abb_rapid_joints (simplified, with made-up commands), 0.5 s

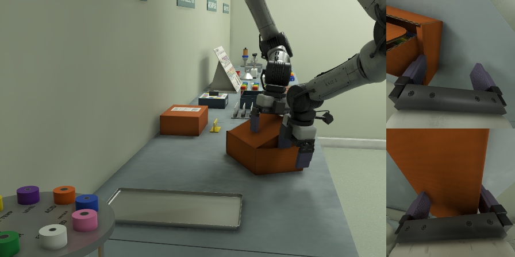R joints -32 8 -61 108 -30 -82 -27, 22 29 106, 12 0 -99, -99 4 -12, 94. L joints -16 52 -71 118 4 -49 75, 34 194 74, -1 -27 -96, 2 96 -27, 94. Torso joints 600. Base. Camera 683 1263 432, -31 -92 -23, -95 32 0
T_ROB_R: MoveAbsJ [-32.2,7.8,-61.0,108.0,-30.5,-81.9,-27.0], v10, fine, tool0;
T_ROB_R: g_MoveTo 94.0;
T_ROB_L: MoveAbsJ [-16.0,52.3,-70.6,117.7,4.3,-48.6,74.8], v10, fine, tool0;
T_ROB_L: g_MoveTo 94.0;
Set_torso [600.2];
Set_base [0.0,0.0,0.0];

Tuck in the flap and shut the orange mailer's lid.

T_ROB_R: MoveAbsJ [-36.2,8.3,-61.8,106.3,-28.1,-81.6,-25.9], v150, fine, tool0;
T_ROB_R: g_MoveTo 93.6;
T_ROB_L: MoveAbsJ [-15.7,50.9,-70.7,116.5,4.0,-51.6,74.9], v20, fine, tool0;
Set_torso [598.9];
Set_base [0.1,0.2,0.0];
